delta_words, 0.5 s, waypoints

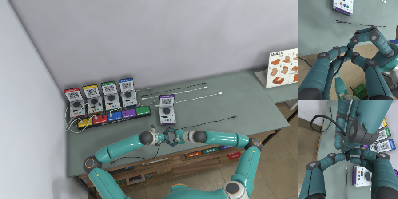R 87 1205 595, -78 56 28, -19 -64 75, 7, tips 0 -14 129, 12 10 130, -12 11 130. L 79 1185 571, 45 82 36, 87 -50 6, 0, tips 0 4 145, 12 -9 147, -12 -1 145. Base. Camera 1388, -1 80 59, 100 1 0

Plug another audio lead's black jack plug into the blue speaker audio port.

R right 0 open 18t500492500i500510500m500509500 L right 0 open 1t500481489i500517492m500512494 B500500500
